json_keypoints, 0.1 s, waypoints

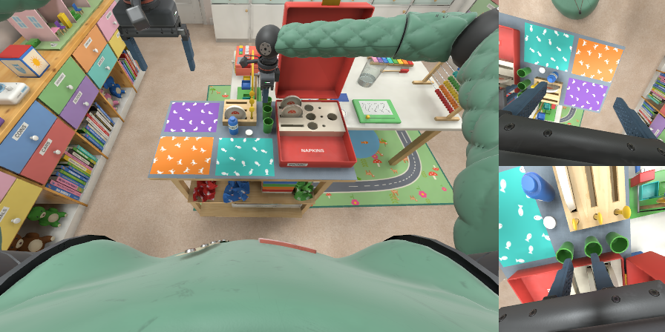R 755 -62 913, -1 0 -100, 100 0 -1, 30. L 579 204 1162, 0 0 -100, 0 100 0, 110. Base. Head 0 60. Camera 130 2 1450, 49 0 -87, 0 -100 0
{"right": {"points": [755.9, -61.7, 1032.5, 730.1, -62.1, 912.7, 780.1, -62.3, 912.4]}, "left": {"points": [578.3, 203.6, 1281.8, 578.5, 268.5, 1161.8, 578.5, 138.5, 1161.9]}, "base": [0.0, 0.0, 0.000], "head": [0.000, 1.051]}

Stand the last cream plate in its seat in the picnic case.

{"right": {"points": [753.6, 24.6, 1031.5, 729.1, 24.1, 911.4, 779.1, 24.0, 911.6]}, "left": {"points": [578.7, 202.8, 1282.3, 578.6, 268.0, 1162.4, 578.7, 138.0, 1162.2]}, "base": [0.0, -0.5, 0.000], "head": [-0.004, 1.050]}
